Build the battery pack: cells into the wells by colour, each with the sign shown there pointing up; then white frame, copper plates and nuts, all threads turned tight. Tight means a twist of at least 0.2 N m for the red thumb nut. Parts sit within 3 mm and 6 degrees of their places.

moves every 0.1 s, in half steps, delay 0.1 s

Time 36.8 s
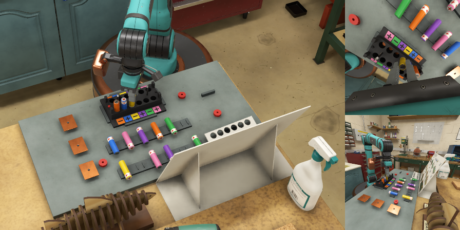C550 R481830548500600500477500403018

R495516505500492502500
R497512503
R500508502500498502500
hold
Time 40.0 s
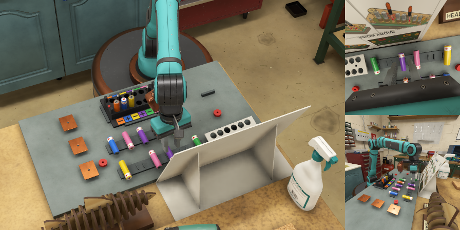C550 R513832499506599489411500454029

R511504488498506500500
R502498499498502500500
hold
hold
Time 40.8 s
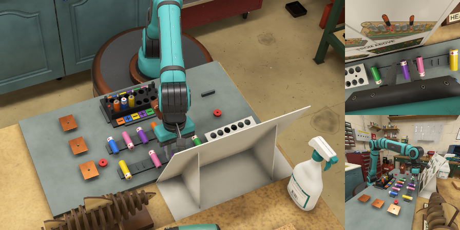C550 R515838496506599488409500458029

R501538502
R500518502500500500497
hold
R500500502500500500497
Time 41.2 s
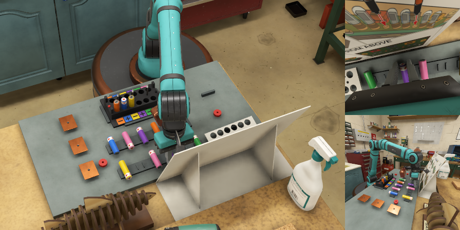C550 R515845496506599488409500458023

hold
R501498502500500500497
hold
R501498502500500500497
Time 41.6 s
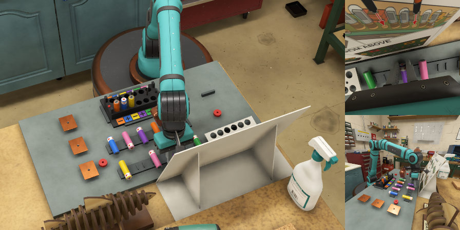C550 R515845496506599488409500458018

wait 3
R500472508498500500500
R499448520496498499500
R492424552493492496500
R488418586487486493500
R487422616479478485500
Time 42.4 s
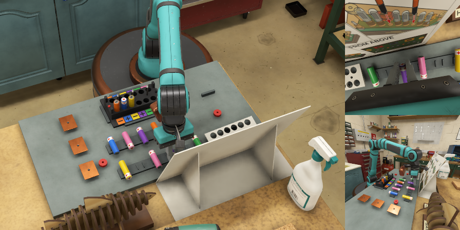C550 R515839498506599486410500457017

R490428635472470479500
R496438647464460471500
R498446654459452466500
R499454658456448461500
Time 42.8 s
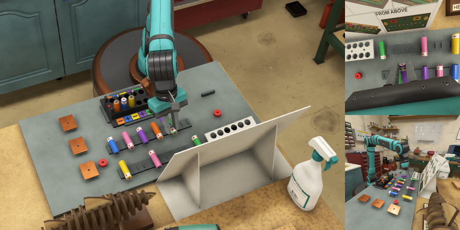C550 R513828518519595475417502444017

R494458655456448459500
R484470638459448457500
R475482613463448456500
R471496579470456462500
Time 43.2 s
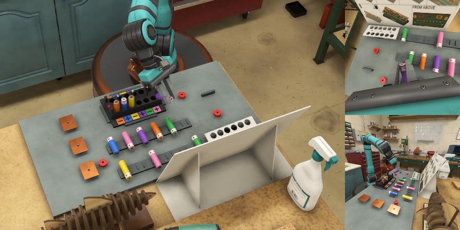C550 R512821543548579463438502422017

R471502553479464468500
R477502529486478480500
R481500518494488490500
R487494511501496504500
